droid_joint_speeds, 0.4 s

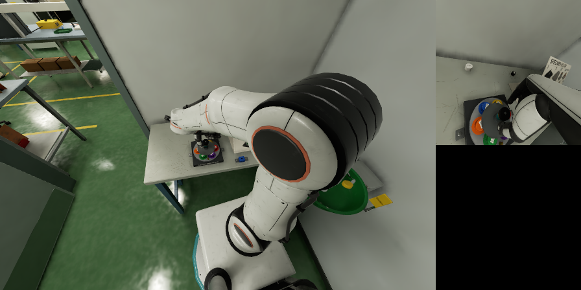R joints -23 -1 131 -64 58 90, 506 55 109, 0 0 -100, 64 -77 -1, 32, tips 21 32 177, 19 109 179, 9 61 105, -14 57 94, -31 55 84. Torso joints 518. Base. Head -16 52. Camera 12 136 717, 58 -17 -79, -28 -96 0

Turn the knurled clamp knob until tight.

[0.00, 0.00, 0.00, 0.00, 0.00, 0.00, 0.80, 0.000, 0.000, 0.000, 0.001, -0.006, 0.000, 0.000, 0.000, 0.000, 0.000, 0.000, 0.000, 0.000, 0.000, 0.000, 0.000, 0.001, 0.002, 0.005, 0.00, 0.00]
